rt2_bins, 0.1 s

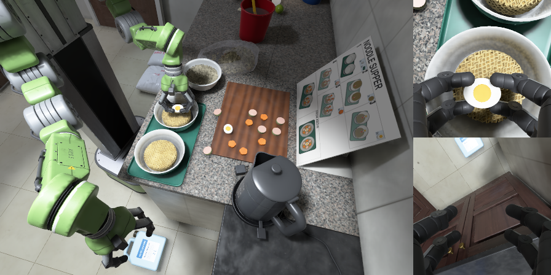R 534 -424 914, 16 -5 -99, 28 96 0, 59, tips 18 -38 147, 18 37 147, -18 37 147, -18 -37 147. L 399 10 864, 15 -27 -95, -91 -42 -2, 16, tips 18 16 130, 18 -16 131, -18 -17 131, -18 16 131. Base. Camera 714 -385 1488, -23 46 -86, 89 45 1

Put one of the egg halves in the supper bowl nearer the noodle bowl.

0 128 128 128 128 128 128 134 128 128 128 128 128 128 128 128 128 128 128 128 125 127 122 129 127 127 228 128 128 128 128 128 128 128 128 128 128 128 128 128 128 128
